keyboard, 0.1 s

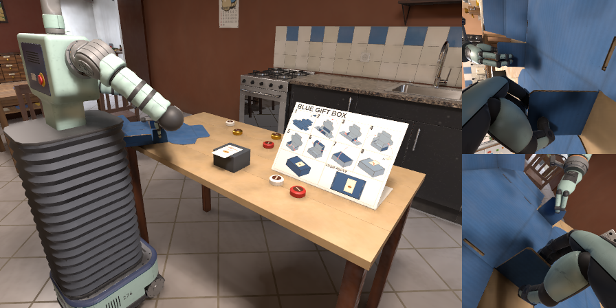R -359 494 1347, -2 99 10, -24 -11 97, 31, tips 13 18 105, 18 61 105, 3 61 105. L -420 491 1571, 57 79 22, -28 -7 96, 0, tips 16 -31 90, 16 -42 92, 5 -37 53. Base. Camera 545, 0 41 91, 100 -1 0

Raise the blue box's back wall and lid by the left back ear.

R> x9 thumb 0 1 0 index 0 -1 0 middle 0 -1 0
